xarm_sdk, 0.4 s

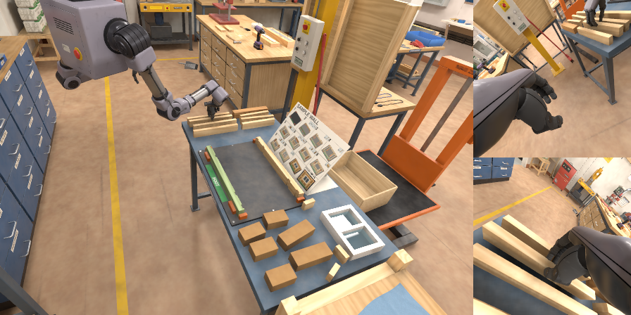R 518 -198 48, 0 0 -100, 52 85 0, 14, tips 15 33 124, 22 62 125, 5 62 125, -11 40 63, -27 38 57. L 399 290 161, 0 0 -100, -86 50 0, 35, tips 15 -22 124, 23 -72 125, 5 -72 125, -11 -40 66, -27 -38 59. Base. Camera -555 -1108 894, 65 42 -64, 59 -80 8
right.set_servo_cartesian([518.3, -198.4, 47.9, 179.9, 0.1, 148.6])
right.set_gripper_position(123)
right.move_thumb(14.7, 32.9, 124.1)
right.move_index(21.8, 61.9, 125.1)
right.move_middle(5.0, 61.8, 125.3)
right.move_ring(-11.4, 40.0, 63.4)
right.move_little(-27.1, 37.7, 57.4)
left.set_servo_cartesian([399.1, 289.8, 160.5, 179.8, -0.1, -120.2])
left.set_gripper_position(311)
left.move_thumb(14.7, -21.6, 123.8)
left.move_index(22.7, -71.8, 125.1)
left.move_middle(5.0, -71.6, 125.0)
left.move_ring(-11.3, -40.0, 65.7)
left.move_little(-27.1, -37.7, 59.1)
base.move(0.0, 0.0, 0.0)

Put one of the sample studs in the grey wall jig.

right.set_servo_cartesian([511.2, -215.8, 111.4, 180.3, -0.2, 148.6])
right.set_gripper_position(0)
right.move_thumb(17.8, 55.0, 116.1)
right.move_index(20.8, 49.8, 121.1)
right.move_middle(5.0, 50.8, 120.3)
right.move_ring(-11.4, 40.0, 59.4)
right.move_little(-27.1, 37.7, 54.6)
left.set_servo_cartesian([399.3, 289.7, 160.6, 179.8, -0.1, -120.2])
left.move_thumb(15.4, -21.0, 123.7)
left.move_index(22.6, -71.1, 125.1)
left.move_middle(5.0, -71.4, 125.0)
left.move_ring(-11.4, -40.0, 65.8)
left.move_little(-27.5, -38.1, 58.6)
base.move(0.1, 0.0, 0.0)
